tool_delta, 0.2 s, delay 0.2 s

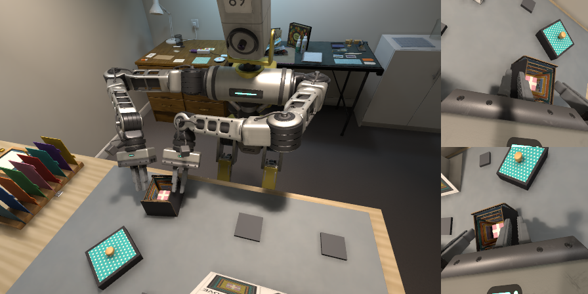R -290 540 414, 8 79 -61, -98 18 10, 14. L -170 540 403, -19 78 -59, -98 -17 9, 14. Base. Camera 634, -5 68 73, 100 7 0

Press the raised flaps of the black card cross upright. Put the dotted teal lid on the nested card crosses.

R503527496500500500500 L503473497 B500500500
